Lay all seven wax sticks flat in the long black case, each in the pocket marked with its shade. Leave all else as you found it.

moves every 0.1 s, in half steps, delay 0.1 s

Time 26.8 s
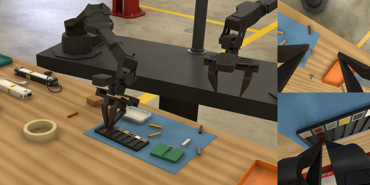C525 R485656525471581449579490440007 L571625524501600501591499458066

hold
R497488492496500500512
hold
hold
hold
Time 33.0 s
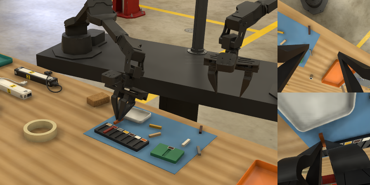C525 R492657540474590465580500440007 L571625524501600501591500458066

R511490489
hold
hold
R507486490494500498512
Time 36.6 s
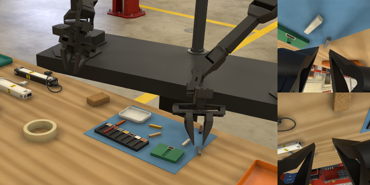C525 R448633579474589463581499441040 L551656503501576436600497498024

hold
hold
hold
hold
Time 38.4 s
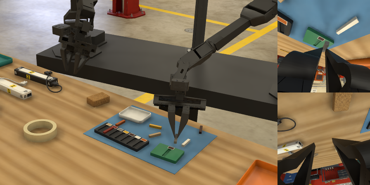C525 R448633579474589463581499441040 L532650505490579440598496479007

L352484551506544506500
L364486554504542506500
L378488554504540506500
L395490551501536508500
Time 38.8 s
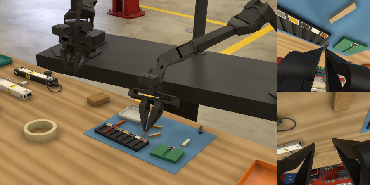C525 R448633579474589463581499441040 L510650512476581447590497456007

L409492546501532508500
L423494539499526508500
L436494532499520508500
L452494523500514506500
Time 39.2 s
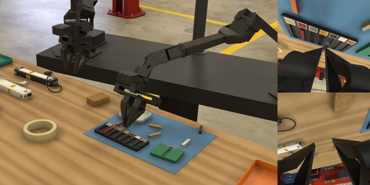C525 R448633579474589463581499441040 L496651519466582453580499440007

L467494516
hold
L486486503
L490482501498502504500
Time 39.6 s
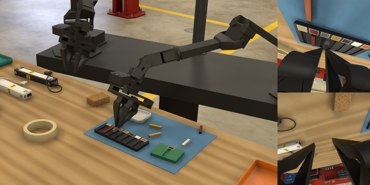C525 R448633579474589463581499441040 L491653522462581456576500436007

hold
hold
L492494497500502506500
L492506494
L488508495499500508500
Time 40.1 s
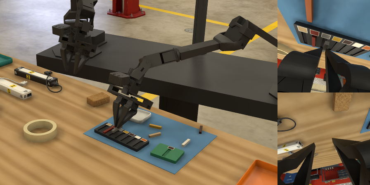C525 R448633579474589463581499441040 L490654522462581456576501435007

L486502495
L484494497500500504500
L482488497498502504500
L485490491
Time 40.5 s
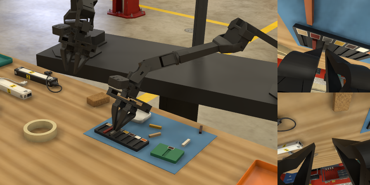C525 R448633579474589463581499441040 L489656522460581456576502435007

L487490485
L491488483
hold
hold
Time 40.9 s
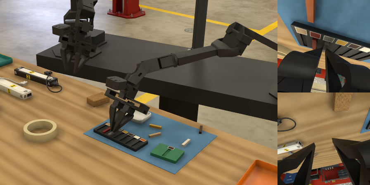C525 R448633579474589463581499441040 L488657521460581456575502434007

hold
L499486490500498502512
hold
L497476490498498504500
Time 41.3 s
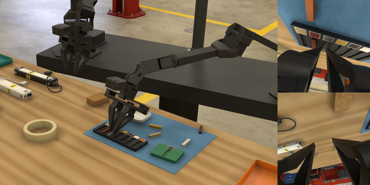C525 R448633579474589463581499441040 L487657521460581457575502434018

L491442491496500508500
L486406493495500514500
L488386501
L493370514495500512500
L500368536495500510500
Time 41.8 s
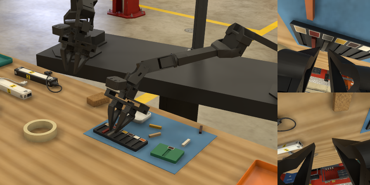C525 R448633579474589463581499441040 L488656521460581457576502435019

L506384559496500508505
L511408573496500508500
L515428577498500506500
L516442571
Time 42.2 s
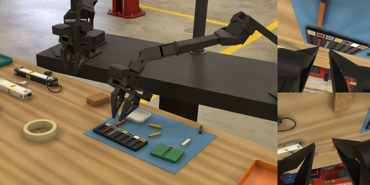C525 R448633579474589463581499441040 L491650529463582456576500435024

L512454559496500508500
L509478545496500504500
L504500530498502502500
L495494518
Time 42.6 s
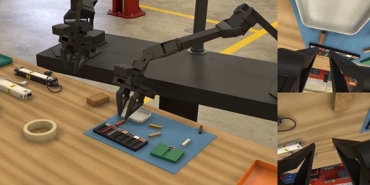C525 R448633579474589463581499441040 L495654538466583456577498436024

L487486509
hold
hold
L490482503498500506500
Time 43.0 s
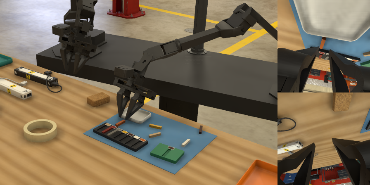C525 R448633579474589463581499441040 L495655540465583456576498435024

hold
L490482501
L490484501
L488490499
L484496495500502502500
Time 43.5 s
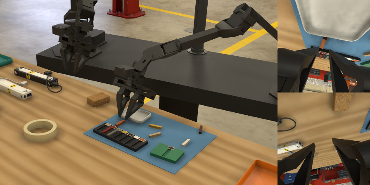C525 R448633579474589463581499441040 L494655540465582456577498436024

L480498495
L482496493
L485494491
L489492491
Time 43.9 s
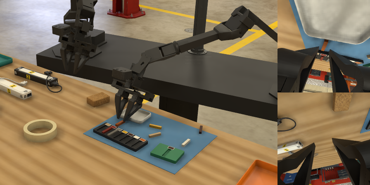C525 R448633579474589463581499441040 L493657540465583456576498435024

hold
hold
hold
hold
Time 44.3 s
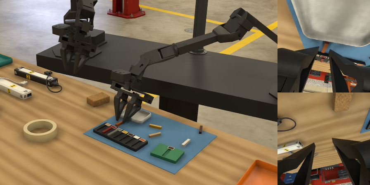C525 R448633579474589463581499441040 L492659539465583456576498435024

L492482496498500504476
hold
hold
hold
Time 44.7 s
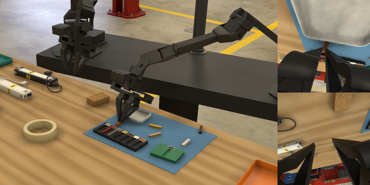C525 R448633579474589463581499441040 L492659539465583456576498435007

L490474495500500506500
L486442495497500510500
L485406489497500514500
L498386466497500510500
L516372435500500506500
L530372402500500506500
L537386384
L542410382500498506500
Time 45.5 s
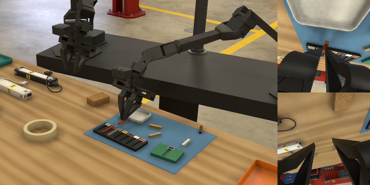C525 R448633579474589463581499441040 L495653533467584457575496434007

L541430392500498506500
L538460410500500502500
L535484424500500500500
L524486437
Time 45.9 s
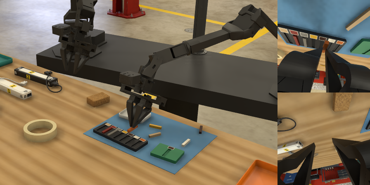C525 R448633579474589463581499441040 L503651517470586459575494434007

L513486447
L503488460
L498492474
L493492484
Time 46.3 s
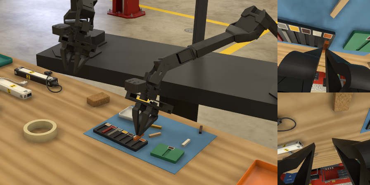C525 R448633579474589463581499441040 L507653509471586459575494434007

hold
hold
hold
L488488495496500506500
L484496497
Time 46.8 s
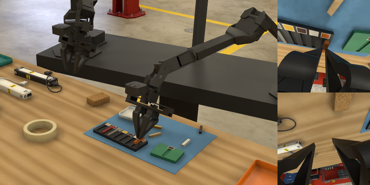C525 R448633579474589463581499441040 L507654508471587459575494434007

L484500497
L482500499
L482494501
L482494501498500504500
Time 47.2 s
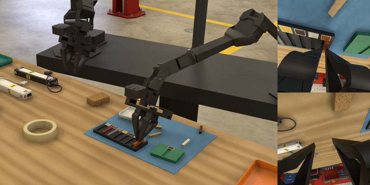C525 R448633579474589463581499441040 L507656508471586458575494434007

L484494495
L487494487
hold
hold
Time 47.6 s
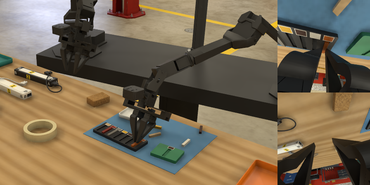C525 R448633579474589463581499441040 L505657507471586458575494434007

hold
hold
L497488492500498502512
hold
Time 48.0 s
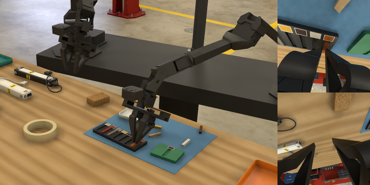C525 R448633579474589463581499441040 L505657507470586458575494434007

L497486492
hold
L495478492498500504500
L491440491496500508500
L486400493493502514500
L490386497495508512500
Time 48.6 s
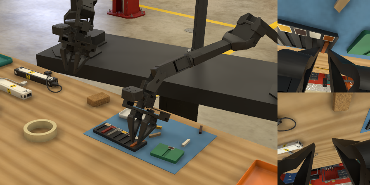C525 R448633579474589463581499441040 L505657507471586459575494434019

L496382506497514508500
L501394514502522504500
L507414520506530500505
L508428527508538499500
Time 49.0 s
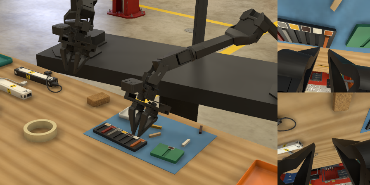C525 R448633579474589463581499441040 L506652510469588464567493426023

L508434531510542501500
L508436533510546505500
L508438535510546507500
L506438534507548510500
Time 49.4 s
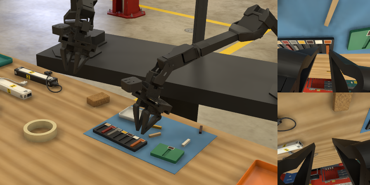C525 R448633579474589463581499441040 L508652515467592478549496413024

L504436534507548512500
L504436536507548516500
L504436536507548518500
L504436534505546522500
